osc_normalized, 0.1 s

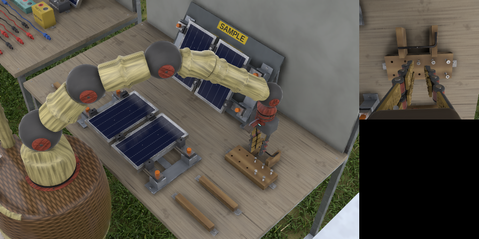R 687 -344 109, -2 2 -100, 2 -100 -2, 22. Base. Camera -280 -1014 1475, 45 52 -73, 75 -66 0

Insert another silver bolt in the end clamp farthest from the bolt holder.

[0.003, 0.001, -0.034, -0.002, -0.007, 0.001, 0.67, 0.000, 0.000, 0.000]
